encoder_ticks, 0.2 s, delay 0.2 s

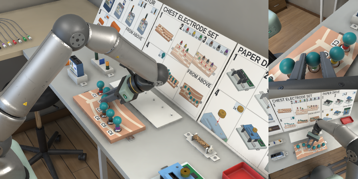R joints 5 39 4 96 34 91 -150, 461 116 897, -59 60 -55, 71 71 2, 26. Torso joints 423. Camera -43 -967 1707, 42 73 -55, 86 -51 -2
2105,2492,2099,3135,2431,3089,343,26,423

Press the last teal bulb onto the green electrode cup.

2105,2492,2099,3135,2430,3088,343,37,423
